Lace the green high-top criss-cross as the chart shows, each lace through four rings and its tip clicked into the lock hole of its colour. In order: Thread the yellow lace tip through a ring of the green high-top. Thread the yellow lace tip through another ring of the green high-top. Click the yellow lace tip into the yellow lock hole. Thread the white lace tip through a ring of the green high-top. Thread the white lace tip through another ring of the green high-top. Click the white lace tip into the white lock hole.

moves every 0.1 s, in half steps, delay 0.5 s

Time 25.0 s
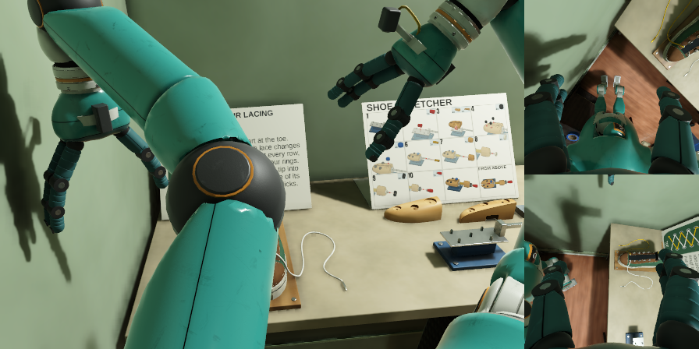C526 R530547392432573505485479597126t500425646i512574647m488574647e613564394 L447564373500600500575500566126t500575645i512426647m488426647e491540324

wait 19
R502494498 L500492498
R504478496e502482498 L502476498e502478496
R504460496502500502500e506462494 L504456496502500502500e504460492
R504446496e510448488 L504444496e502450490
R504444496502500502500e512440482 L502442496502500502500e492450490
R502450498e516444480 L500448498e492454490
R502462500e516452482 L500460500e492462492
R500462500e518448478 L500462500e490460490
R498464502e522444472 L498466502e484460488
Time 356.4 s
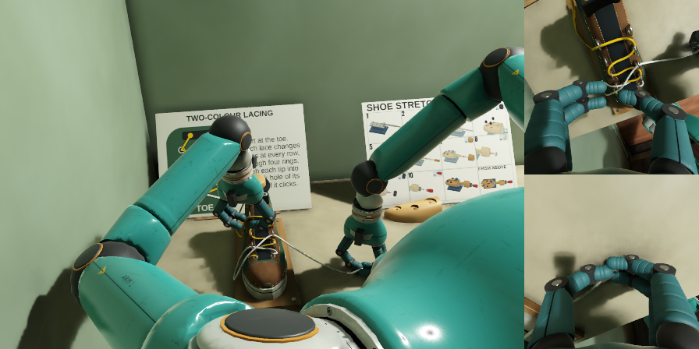C526 R546653440500600502587501452000t500493628i512502629m488505630e603545437 L485616436505595530594505466013t500516630i512485631m488486631e447585356

Le528538504
hold
hold
hold
Rt500504498m500495497
Rt500502499i500499499m500498499
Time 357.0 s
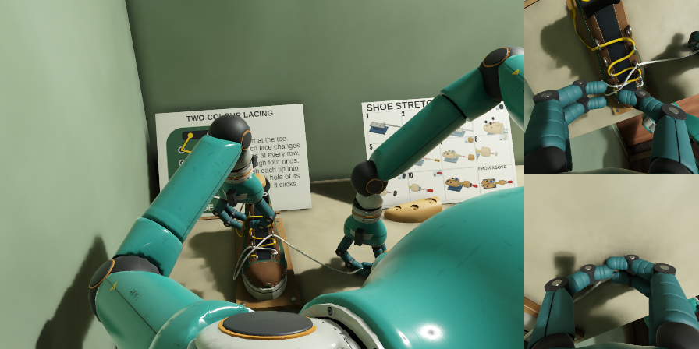C526 R546653440500600502587501452000t500493628i512502629m488505630e603545437 L485616436506595530594505466013t500516630i512485631m488486631e453593357

Rt500499500i500501500m500501500
R500500500t500498500i500502500m500502500
Rt500497500i500504500m500503500
Rt500496500i500505500m500504500
Rt500488501i500514501m500513500
Rt500483501i500517501m500517500
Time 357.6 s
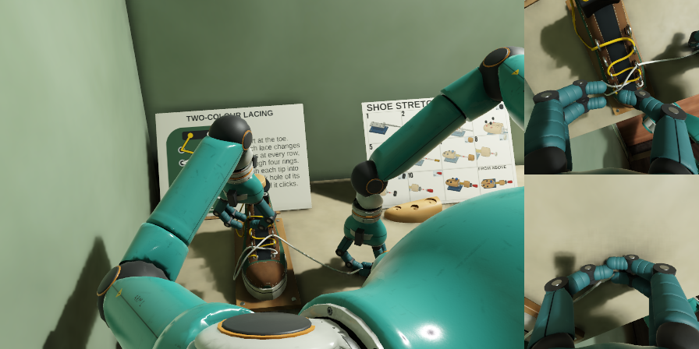C526 R546653440499600502587501452000t500493629i512502629m488506630e602545437 L485616436505595530594505466013t500516630i512485631m488486631e454593357

Rt500486501i500515501m500520500
Rt500489501i500509501m500509501
Rt500493501m500502501
Ri500502501
Rt500493503i500499500m500499500
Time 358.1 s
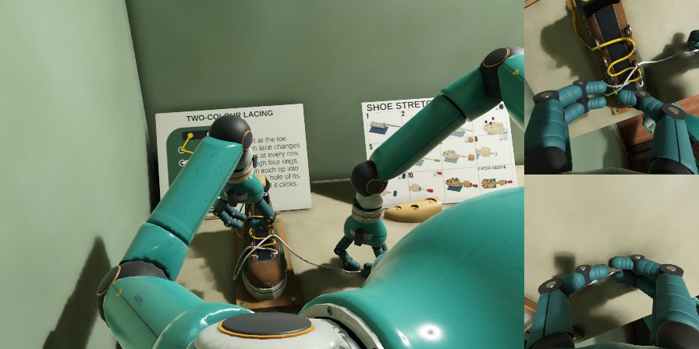C526 R546653440500600502587501452017t500481629i512514629m488517630e603545437 L485616436505595530594505466013t500516630i512485631m488486631e454593357

Rt500504498i500497499m500495499
Rt500506498m500495499
Rt500509496i500496498m500494498
R500500500t500502501i500503501m500502501
R500492500 L498498500500496496500
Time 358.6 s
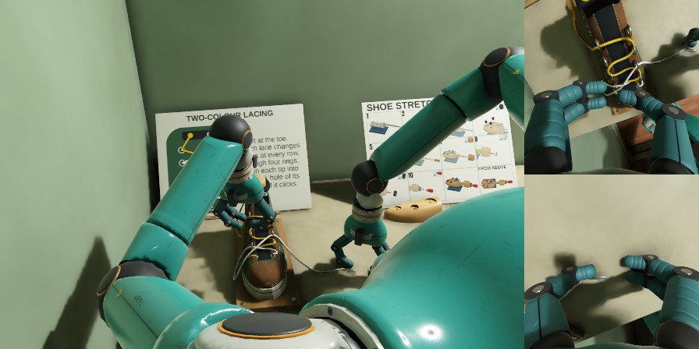C526 R546653440499600502587502452037t500470630i512523630m488525630e603544437 L485616436505595530594505466013t500516630i512485631m488486631e454593357

R500484500498502500500 L494500498500490488500
R494472498498512500500 L488502494502478476500
R488462496500526500500e496472494 L484502492503470466500
R484464496500544500500e488472494 L480500492503466462500
R480474494500560498500 L480500492503464460500
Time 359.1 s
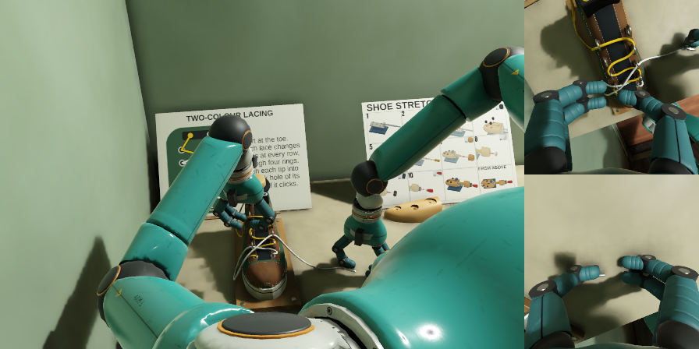C526 R546653440500600502587501452029t500476629i512522630m488522630e603544436 L485615436506595530594504467013t500516630i512485631m488486631e453593357

R478486494500568498500 L480504492501462458500
R478496494500568500500 L482504492501462458500
R478500494500568500500e474496498 L482506492503462458500
R478500494500568500500e470494495 L484506492503462458500
R476500494500568500500e472496498 L484510490503464458500
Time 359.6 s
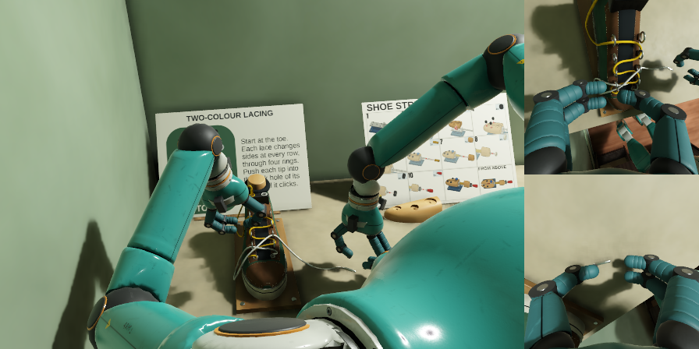C526 R543644439500600502567501426032t500475630i512524631m488524630e601539435 L481615434526589536596474494013t500516630i512485631m488486631e451602350

R478502494500568500500e474498498 L486514490503464458500
R480506494500566502500e476500498 L486518492501462458500
R478504496500562504500e480498496 L488512492503464460500
R486510494500548502500e482502498 L490518490503464460500
R490506496500530502500e490500500 L490514492503466462500
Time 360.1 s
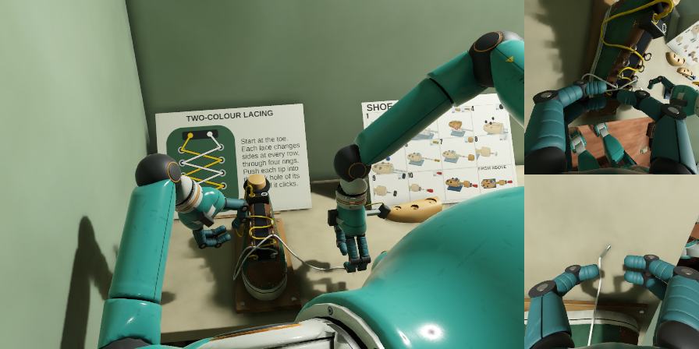C526 R536644437501600502508502400032t500475630i512524631m488524630e594538435 L476616432545574551574438525013t500516630i512485631m488486631e453615339

R496502498500514502500 L492512494500474472500
R500500500 L494508496500484482500
L498502500502492492500
L500504500500498498500
hold
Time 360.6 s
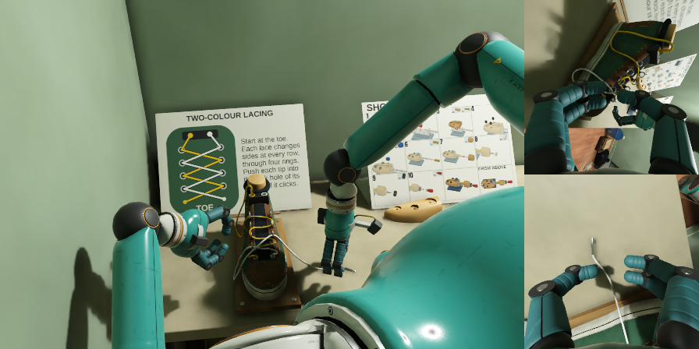C526 R532645436500600501459501409032t500475630i512524631m488524630e589538434 L473620430549554569533416542013t500516630i512485631m488486631e461628327

hold
hold
R500500502500506500500
R502502504500512500500
R504504506500518500500
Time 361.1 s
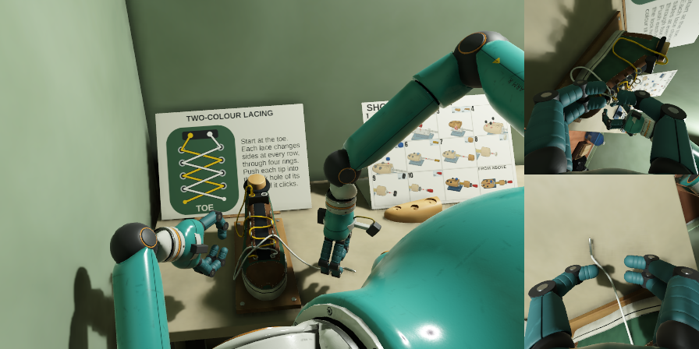C526 R532645436499600502458501409032t500475630i512524631m488524630e589537434 L472622429548549572522413544013t500516630i512485631m488486631e464631325

R504504508500526500500
R504502508500530500500
R506502508500532500500
R506502510500532500500
R506502510500532500500e498496498
R506504508500532500500e498494498
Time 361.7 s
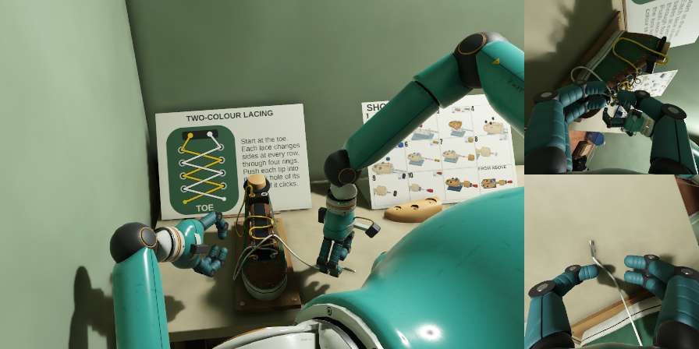C526 R532646437500600502445501416032t500475630i512524631m488524630e589538434 L472622429548549572522413544013t500516630i512485631m488486631e464631325

R504502508500532502500e500496498 L500500500
R506504508500532500500
R504502510500532500500
R506506510498532500500
R506506510500532502500
